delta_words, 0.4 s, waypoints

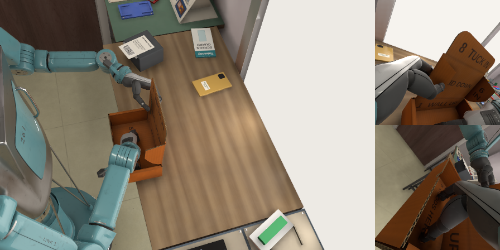R -103 1069 553, 25 97 7, -19 -2 98, 96, tips 12 -10 123, 20 102 125, 4 102 126. L -64 959 663, 23 26 -94, -97 0 -24, 4, tips 19 -43 120, 21 -64 127, 5 -62 127. Base. Camera 1883, 5 84 53, 100 -6 0

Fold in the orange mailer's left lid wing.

R down 11 near 3 tipnear 1 close 2t503502501i501499500m500500500 L right 1 down 1 away 3 ccw 1 close 1t500500500i500499500m501500500 B500500500
